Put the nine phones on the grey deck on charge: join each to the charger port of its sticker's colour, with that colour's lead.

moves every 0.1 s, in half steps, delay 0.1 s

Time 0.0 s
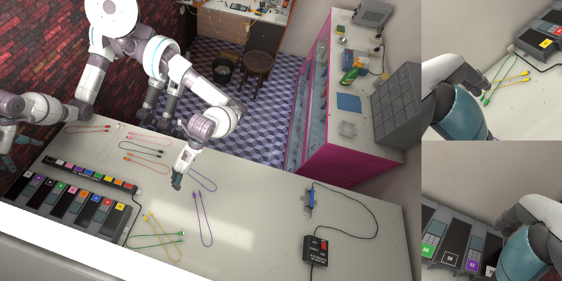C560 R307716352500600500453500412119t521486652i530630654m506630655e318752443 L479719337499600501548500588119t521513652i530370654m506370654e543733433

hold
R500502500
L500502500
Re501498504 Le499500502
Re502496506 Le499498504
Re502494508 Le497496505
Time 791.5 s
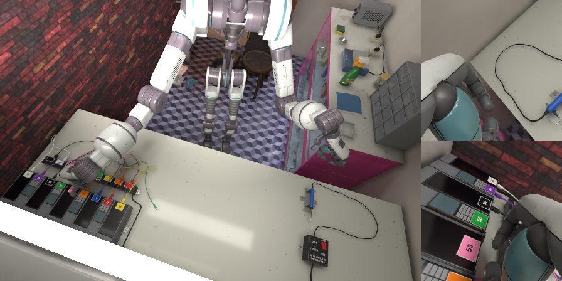C560 R346760336488599495408491538011t524536633i526580635m508555593e435707429 L649727356500600500416500554003t524459633i527425635m509445593e627745459

R517474543496502495500i500496500
R526494565496504493500
R529506575495502491500t500502500i500499500
R526508572496502493500t500499499i500499499
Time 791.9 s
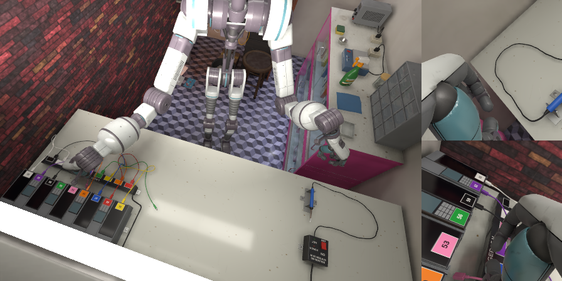C560 R351755346492599492408496540005t524540633i526575635m508555593e438718437 L649728356500600500416500554003t524459633i527425635m509445593e627745459

R521508556498502494500t501504498i501494497m500500497
R516508539t500501500i500500501m500500501
R510504520501500498500t500502500i500499500m500499500
Rt500500501i500503501m500500502
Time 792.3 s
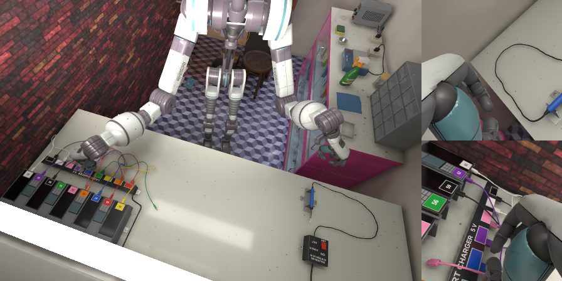C560 R355757357496599490409500540001t524542632i527574635m508554592e442731447 L649727356500600500416500554003t524459633i527425635m509445593e627745459

Rt500500501i500502500
R498502501
hold
hold
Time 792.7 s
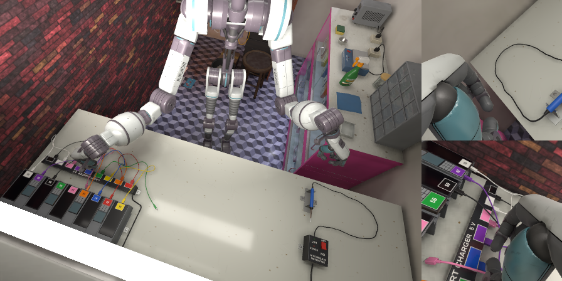C560 R355757358496599490409500540003t524542633i527575635m508554593e442731447 L649727356500600500416500554003t524459633i527425635m509445593e627745459

R500514485499500496500
R501528470498500494500
R500538466498500494500
R499542471498500494500
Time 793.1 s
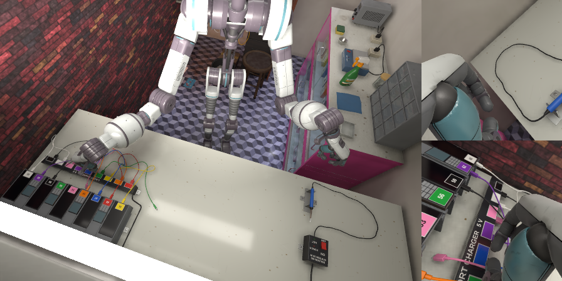C560 R355761354499599490409503540003t524542633i527575635m508554593e442729445 L649727356500600500416500554003t524459633i527425635m509445593e627745459

R499538482
R500526492
R500516500i500499500
hold
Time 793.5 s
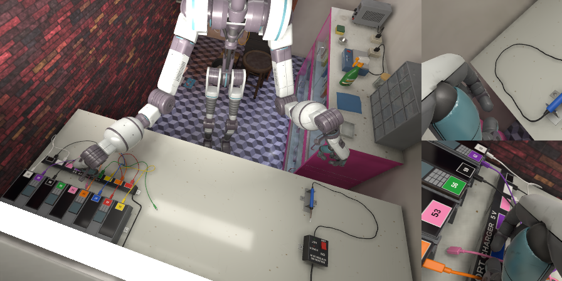C560 R355768350501599489409505540003t524542633i527575635m508554593e442726442 L649727356500600500416500554003t524459633i527425635m509445593e627745459

hold
hold
Rt500502500i500499501
Rt500505500i500496501
hold
